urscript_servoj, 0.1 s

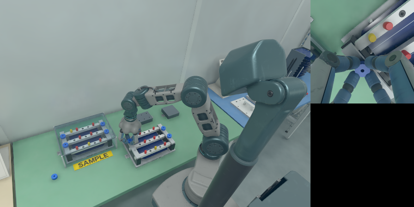R joints 52 -95 25 99 0 56 -142, 454 145 91, 0 0 -100, -100 -9 0, 19, tips 0 -18 157, 19 0 157, 0 20 158, -19 0 157. Torso joints 549. Base. Camera -150 453 921, 62 -45 -64, -52 -85 10
servoj([0.9062, -1.6583, 0.4396, 1.7225, -0.0082, 0.9801, -2.4770])
rq_move(224)
set_thumb([0.000, -0.018, 0.157])
set_index([0.019, 0.000, 0.157])
set_middle([0.000, 0.020, 0.158])
set_ring([-0.019, 0.000, 0.157])
set_torso([0.549])
set_base([0.000, 0.000, 0.0000])

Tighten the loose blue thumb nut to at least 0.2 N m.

servoj([0.8932, -1.6468, 0.4322, 1.7305, -0.0068, 0.9772, -1.9708])
rq_move(248)
set_thumb([0.000, 0.001, 0.146])
set_index([-0.010, 0.000, 0.138])
set_middle([0.000, -0.012, 0.138])
set_ring([0.011, 0.000, 0.138])
